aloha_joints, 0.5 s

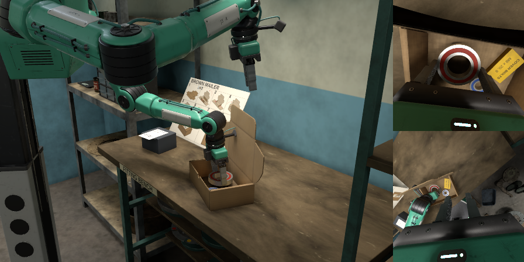R joints 74 47 -66 98 76 -93 47, 646 -262 435, 17 8 -98, 0 -100 -8, 30. L joints 28 -7 -39 60 8 -82 50, 593 -27 39, 11 2 -99, 21 -98 0, 87. Torso joints 915. Base. Camera 429 -1245 669, 6 94 -35, 100 -7 -1
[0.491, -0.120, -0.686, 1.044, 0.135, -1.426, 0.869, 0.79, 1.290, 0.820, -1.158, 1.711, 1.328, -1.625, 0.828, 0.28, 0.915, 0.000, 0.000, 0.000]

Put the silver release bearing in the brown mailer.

[0.494, -0.128, -0.686, 0.990, 0.132, -1.381, 0.865, 0.93, 1.290, 0.819, -1.158, 1.710, 1.328, -1.625, 0.827, 0.28, 0.915, 0.000, 0.000, 0.000]
